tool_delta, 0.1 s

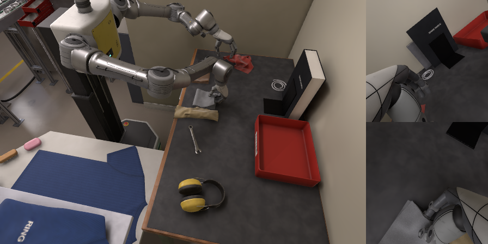R 160 863 874, -56 79 25, 78 61 -16, 5, tips 17 41 134, 25 62 136, 6 62 135, -11 60 132. L 238 721 1069, 14 99 -4, -95 14 27, 55, tips 13 -16 134, 25 -86 136, 7 -87 135, -11 -87 131. Base. Camera 1820, -1 78 62, 100 1 0

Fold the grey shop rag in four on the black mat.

R501503499500500500501t500497501i500501499m500501501r500503500 L500500500t500500500i500500500m500500500r500500500 B500500500
